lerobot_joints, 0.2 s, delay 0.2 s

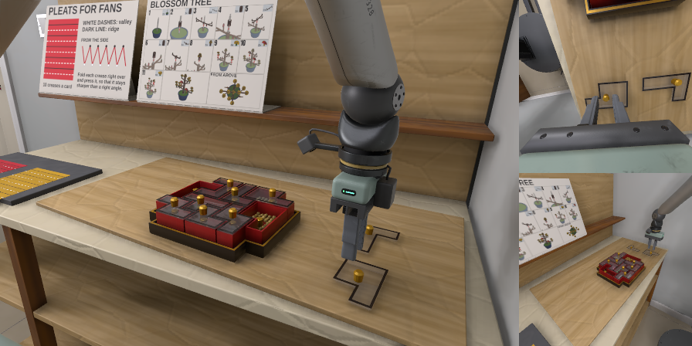R joints 44 34 16 107 -13 41 -103, 464 -261 75, 0 0 -100, 99 -13 0, 24. Torso joints 457. Base. Camera -2 -312 346, 86 38 -33, 41 -91 1
{"j1.pos": 44.2, "j2.pos": 33.5, "j3.pos": 16.0, "j4.pos": 107.0, "j5.pos": -13.2, "j6.pos": 41.5, "j7.pos": -103.3, "grip.pos": 22, "t1.pos": 457.4, "forward.pos": 0.0, "left.pos": 0.0, "turn_left.pos": 0.0}

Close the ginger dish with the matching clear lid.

{"j1.pos": 45.0, "j2.pos": 35.3, "j3.pos": 15.3, "j4.pos": 106.3, "j5.pos": -13.9, "j6.pos": 40.3, "j7.pos": -104.1, "grip.pos": 22, "t1.pos": 457.4, "forward.pos": 0.0, "left.pos": 0.1, "turn_left.pos": 0.0}
